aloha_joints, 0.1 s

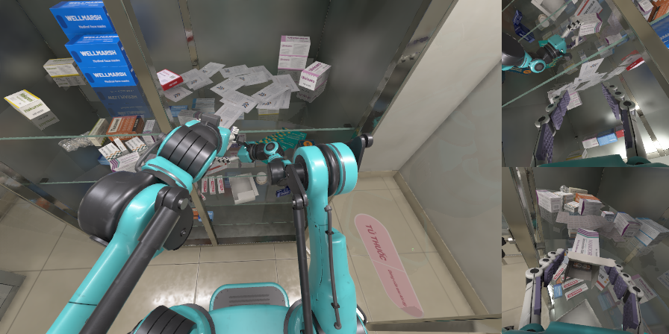R joints -7 45 143 62 60 105, 679 95 69, 41 82 -40, 89 -45 0, 80. L joints -24 -32 84 -29 37 21, 468 63 386, 85 -7 -52, 20 96 20, 65. Torso joints 171. Camera 50 -2 737, 63 -3 -78, -4 -100 0
[-0.426, -0.550, 1.458, -0.508, 0.639, 0.364, 0.56, -0.117, 0.778, 2.496, 1.086, 1.040, 1.824, 0.69, 0.171]

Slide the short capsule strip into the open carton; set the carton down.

[-0.426, -0.550, 1.458, -0.509, 0.640, 0.365, 0.56, -0.023, 0.699, 2.529, 1.109, 1.126, 1.775, 0.69, 0.171]
